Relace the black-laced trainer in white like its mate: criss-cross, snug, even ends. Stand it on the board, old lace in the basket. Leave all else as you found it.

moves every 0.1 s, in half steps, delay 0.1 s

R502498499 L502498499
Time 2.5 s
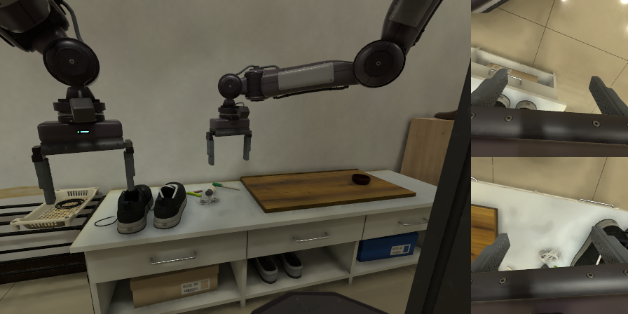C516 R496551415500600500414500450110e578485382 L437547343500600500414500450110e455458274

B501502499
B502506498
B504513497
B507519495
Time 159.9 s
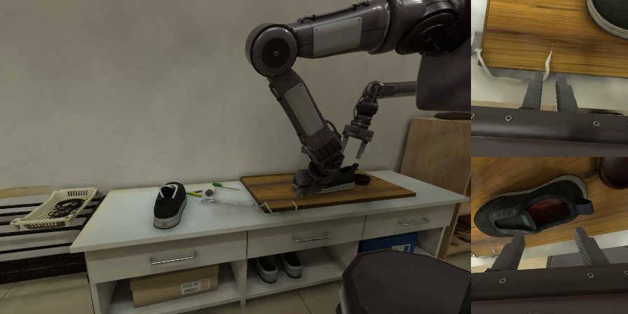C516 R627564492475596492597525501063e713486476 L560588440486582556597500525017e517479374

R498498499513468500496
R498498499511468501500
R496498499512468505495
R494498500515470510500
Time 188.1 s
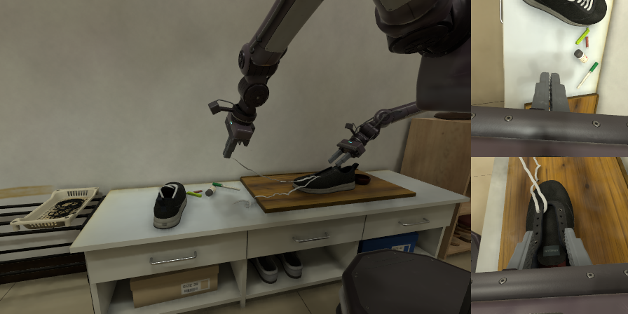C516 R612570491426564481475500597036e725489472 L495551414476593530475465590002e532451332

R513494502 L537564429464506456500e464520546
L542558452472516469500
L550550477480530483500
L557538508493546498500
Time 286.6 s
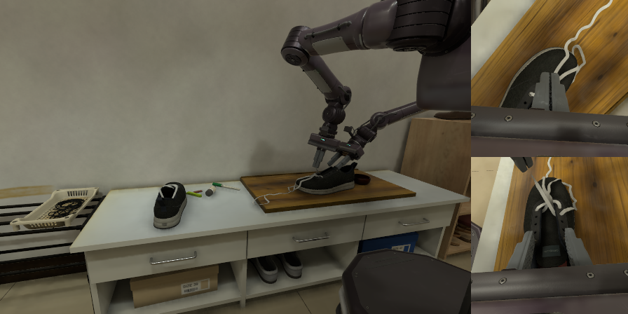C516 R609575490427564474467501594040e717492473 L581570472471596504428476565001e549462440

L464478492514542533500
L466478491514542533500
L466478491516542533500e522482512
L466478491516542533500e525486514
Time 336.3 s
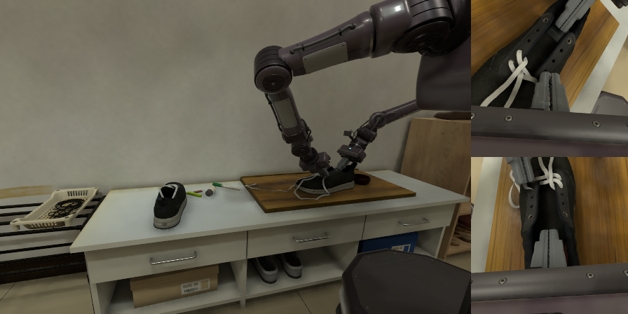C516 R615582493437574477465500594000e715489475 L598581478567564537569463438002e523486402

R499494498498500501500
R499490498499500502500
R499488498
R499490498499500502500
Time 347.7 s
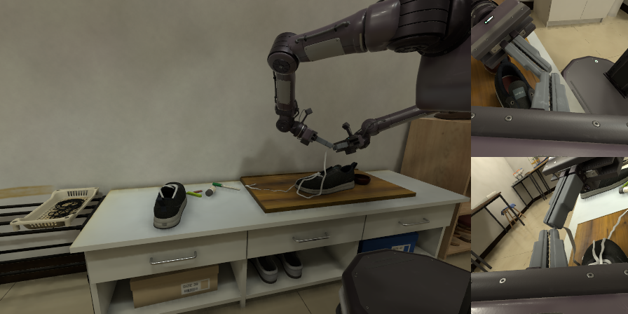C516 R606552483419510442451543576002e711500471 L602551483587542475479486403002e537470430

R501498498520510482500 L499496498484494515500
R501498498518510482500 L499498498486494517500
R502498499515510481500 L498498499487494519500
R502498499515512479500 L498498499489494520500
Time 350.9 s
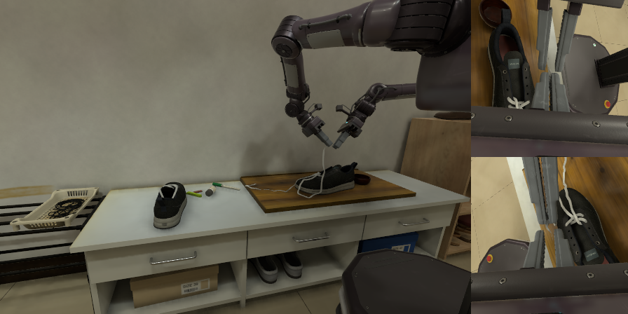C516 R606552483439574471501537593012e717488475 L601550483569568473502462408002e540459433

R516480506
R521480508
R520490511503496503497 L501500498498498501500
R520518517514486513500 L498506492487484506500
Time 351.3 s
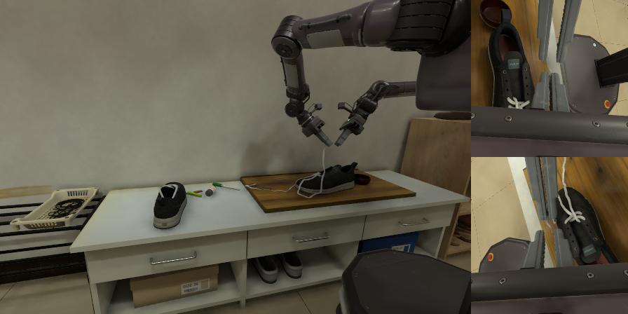C516 R609548484439574471501537593012e720486475 L601550483569568473502461408002e540459433

R521546523525478520497 L494512487476468509500
R521560523528474523500 L493516483470460511500
R521564523528474525497 L491516484470460511500
R521564523528474525500 L493516483470460511500
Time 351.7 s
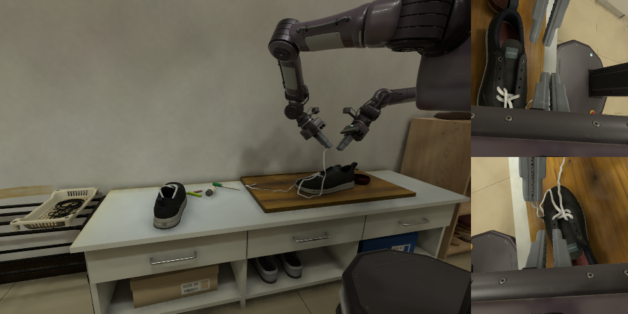C516 R614559489433569473480519596002e724489472 L600553481570568477527446420002e535464428

R521558521528474523497 L494516485470460511500
R512536513519484513500 L492516486470462511500
L491516484468462511500
L493516483468460511500
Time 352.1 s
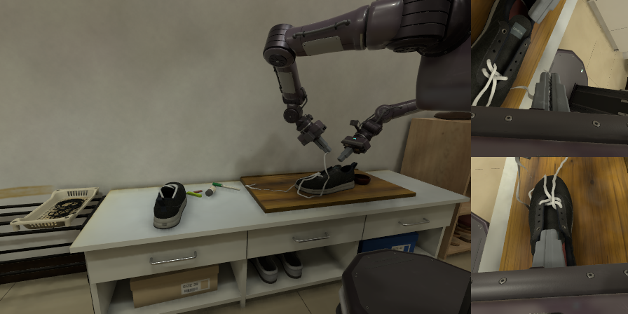C516 R617569493428564473465500594000e724492471 L598557478570569482552433447002e531468423

L491518484470460511500
L494518485470460511500
L494516487470460511500
L494518487470462513500
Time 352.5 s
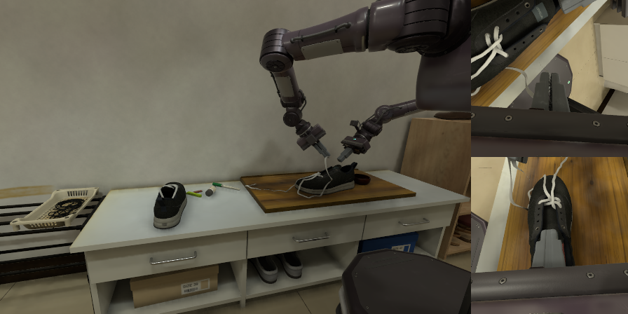C516 R617569493428564473465500594000e724492471 L596561474569571487569430483002e528472418

L495522489470462513500
L498528499472464510500
L501536504473466508500
L504542507476468509500
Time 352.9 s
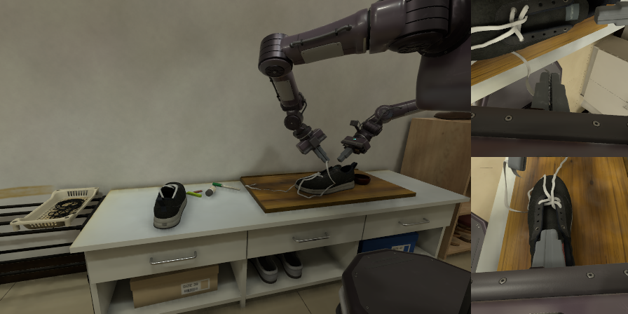C516 R617569493428565473465500594000e724492471 L595567473566575490575437519002e528477417

L504540507478470509500
L504522505485482506500
hold
hold
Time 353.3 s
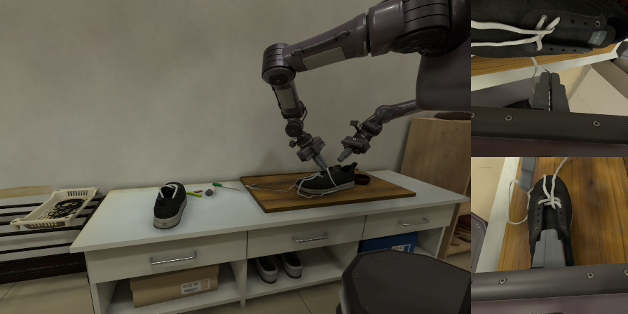C516 R617569493428565473465500594000e724492471 L596574475564577490573445540002e530480419

L499500498
hold
hold
hold
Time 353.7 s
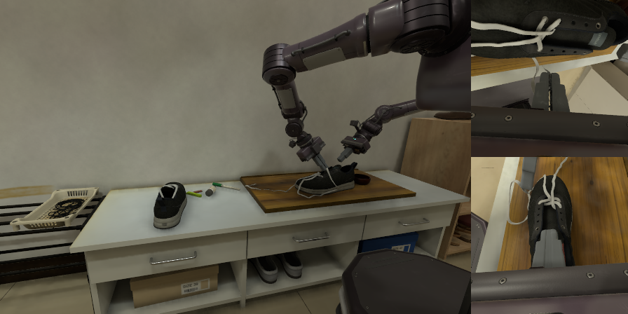C516 R617569493428565473465500594000e724492471 L595574475563577490573445540002e530480419

hold
hold
hold
hold
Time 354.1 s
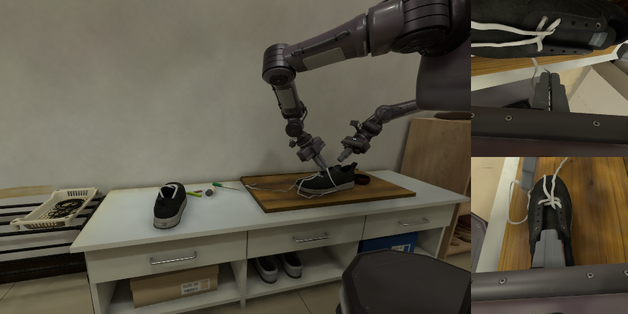C516 R617569493428565473465500594000e724492471 L595574475563577490573445540002e530480419

hold
hold
L503498497515516500500
L505500496527532500500
L506502498531538499500
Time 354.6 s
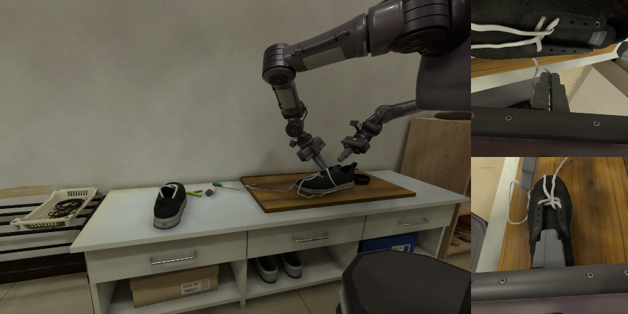C516 R617569493428565473465500594000e724492471 L596574475563577490576442529002e530479420

L506502498531538499500
L504502499531538499500
L504502501531538499500
L504504499531538499500e506486515
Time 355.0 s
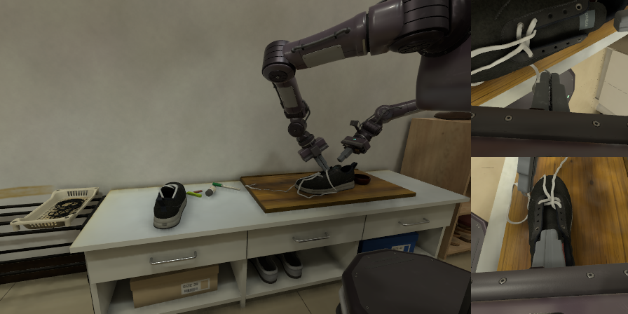C516 R617569493428565473465500594000e724492471 L597575475560579491579439492002e531477421

L504504499529536500500
L502500501516522499500
hold
hold
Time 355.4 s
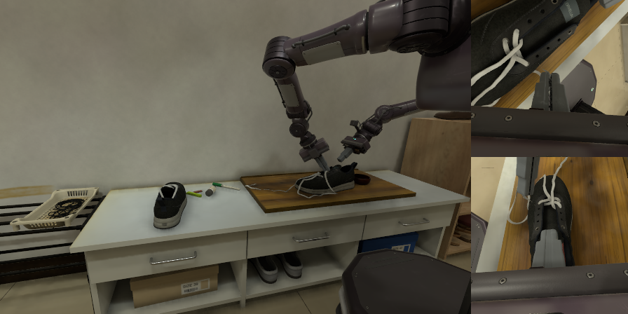C516 R617569493428565473465500594000e724492471 L597575475559580491574442466002e532475423

L499500498
hold
hold
hold
R499478498 L499476498
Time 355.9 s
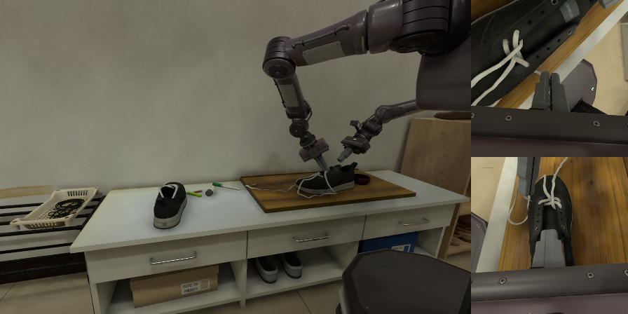C516 R617569493428565473465500594000e724492471 L597576475559580491574442466002e531475423

R499458498498500501510 L502456499504502499500
R498454494487498506506 L505456503513510494500
R495464489477496513509 L506468507521520487500
R490470486466494518500 L507476508528528481500
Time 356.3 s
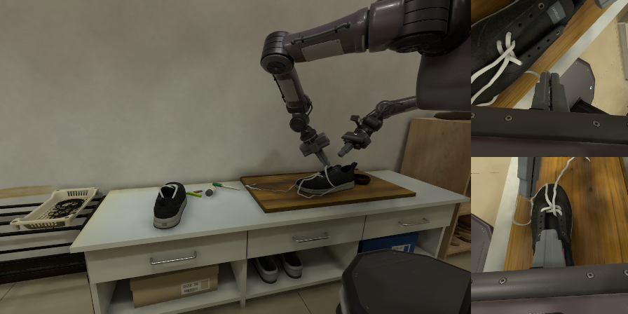C516 R616561492427560468464505593000e724490472 L598568476561579494570442458002e529472420

R489472484458492521512 L507478508533532478500
R489474482454492522500 L507478508535532477500
R489474484455492524513 L507478508535532477500
R489474484455492524500 L507478508535532477500
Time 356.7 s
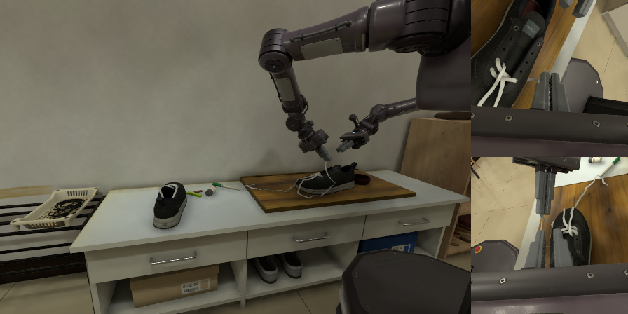C516 R614555489421535449456528586016e715494473 L599563478572569496547446430002e528472418

R490474486459492523500 L507478508535532477500
R495482491475496514500 L507478508535532477500
L508478506533532478500
R501496498 L508476506533532478500
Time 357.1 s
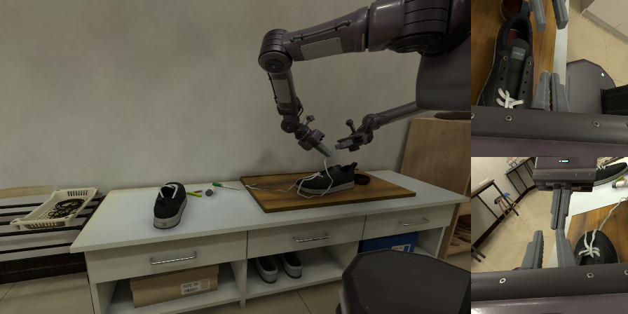C516 R612552487421511440449541575016e708497473 L600559480582557493519462409002e529472420

L506476507535532477500
R501498498 L506478505535532477500
L506480505535532477500
L506480505536532479500
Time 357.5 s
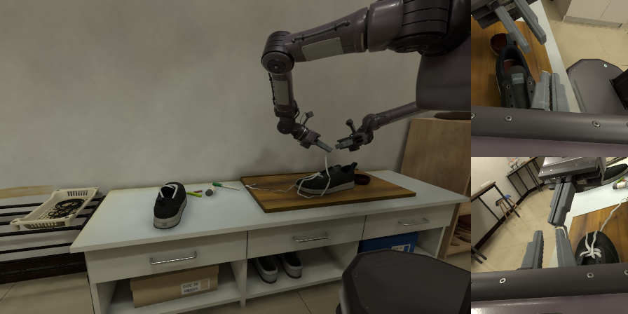C516 R612551487421511440449541575016e708497473 L602554481588544485490487401002e532472425

L506480505532530480500
L503486503519518488500
L502496499505506496500
L501498498
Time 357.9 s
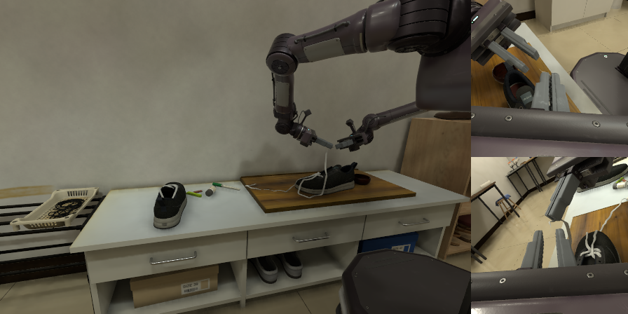C516 R612551487421511440449541575016e709497473 L602551483590537477472508404002e536472428

hold
hold
hold
R495502491497508503497
R489502484494516508496
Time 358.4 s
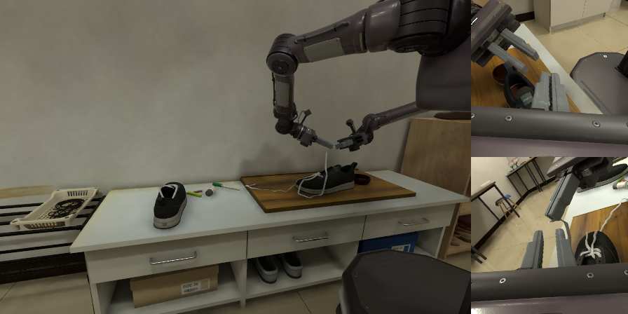C516 R612551487420511441449541576016e710498472 L602551482590537477472508404002e536472428

R487502483495512506500
R483500486
R481500487
R481498487
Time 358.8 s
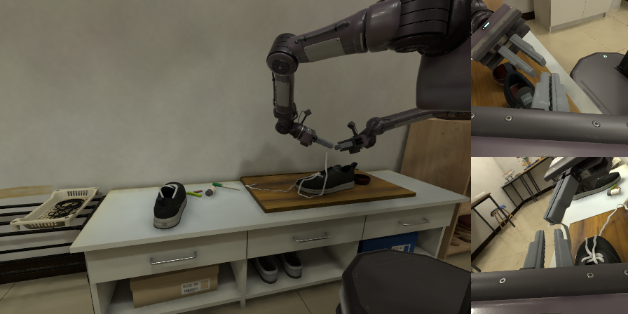C516 R608552484416507446453542578012e712503468 L602551482590537477472508404002e536472428

R489498491
hold
hold
R502498499500500500497
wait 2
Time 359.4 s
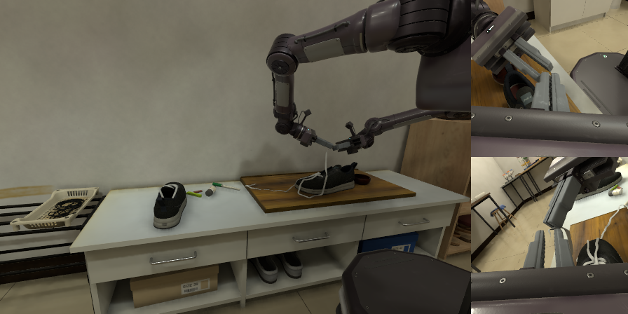C516 R606552483416507446453542578012e712503468 L602551482590537477472508404002e536472428

hold
R501500498501500502497
hold
R501498498500500500500
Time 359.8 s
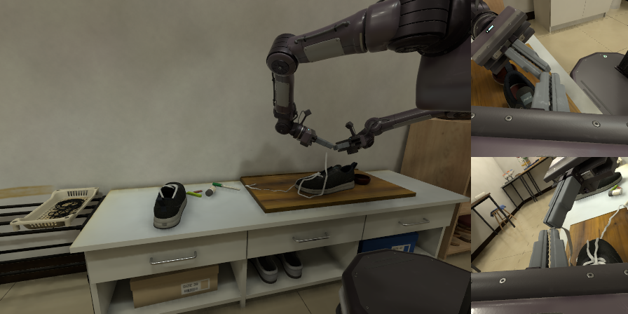C516 R606552483416506446453541578003e712504468 L602551482590537477472508404002e536472428

hold
hold
R499498498500500500496
hold
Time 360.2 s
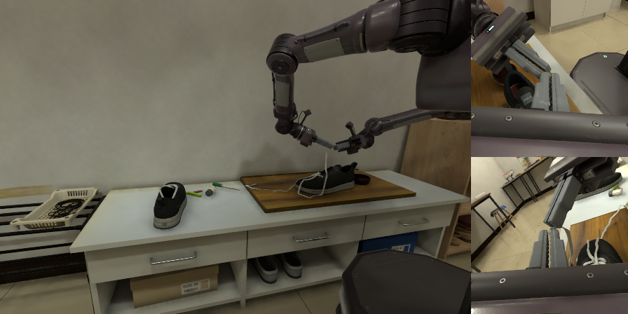C516 R606552483416506446453542578001e712504468 L602551482590537477472508404002e536472428

hold
hold
hold
R501498498500500500505
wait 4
R502500499500500500505
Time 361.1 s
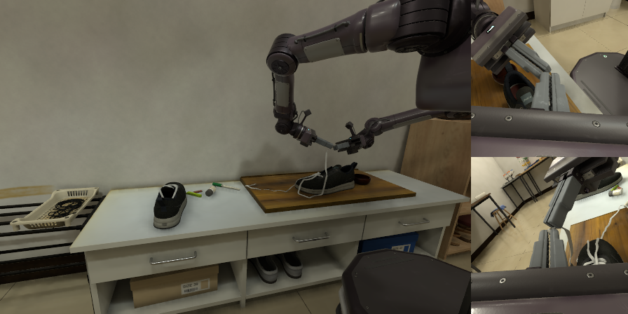C516 R606552483416506446453542578002e712504468 L602551482590537477472508404002e536472428

hold
hold
hold
R499498498506506498500 L501498498495494504500
R499498498511510495500 L499498498487488506500
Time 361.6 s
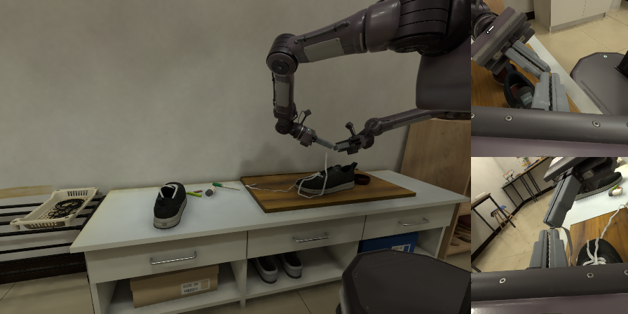C516 R606552483416507447454542578002e713504468 L602551482590537477473507404002e535472428

R503498497513512494500 L499496498484484509500
R501498498513512494500 L499498496484484509500
R502498499512514492500e530514481 L499498498486484508500
R502498499512514492500 L499498498486484510500
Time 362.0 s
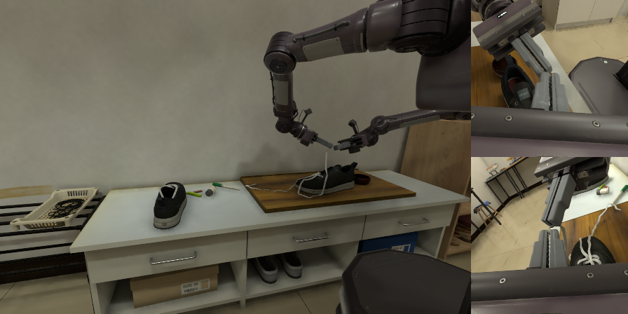C516 R606552483412516456463536586002e721506464 L602551482590541483484494401002e532471424

R502498499512512492500 L501496498486484510500
R501498498510512493500 L501496498488484510500
R501498498508514491500 L499498498489486512500
R502498499508514491500 L499498498489484512500
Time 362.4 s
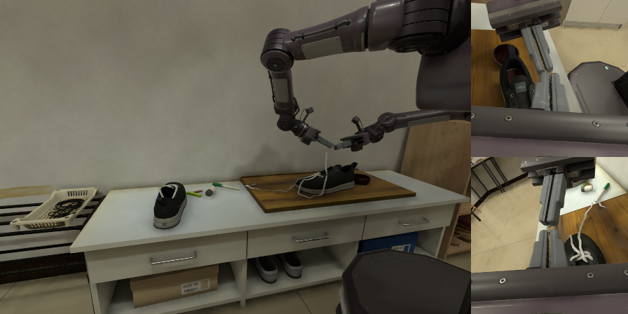C516 R606552483409525466474530592002e728508460 L602550482588546490498484401002e529470420

R500498500508514491500 L499496498491484511500
R499500498508514491500 L499496498491484513500
R502498499508516491500 L500496500491484513500
R501498498506516492500 L499498498491484513500
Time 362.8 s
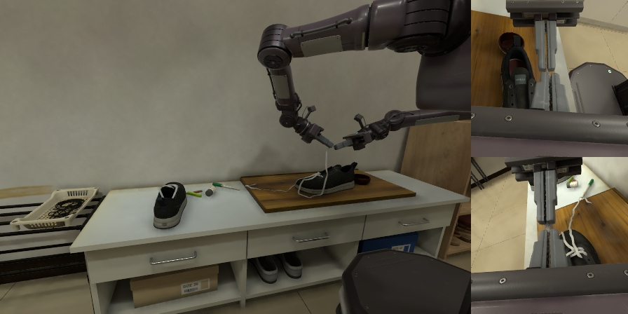C516 R606552483408533478487526596002e732508457 L602550482584554497511477403002e526468417

R501498498505514490500 L501498498494484514500
R502500499505514490500 L500496500494484516500
R502500499504516491500 L500496500494484516500
R502498499504516491500 L500496500496484516500
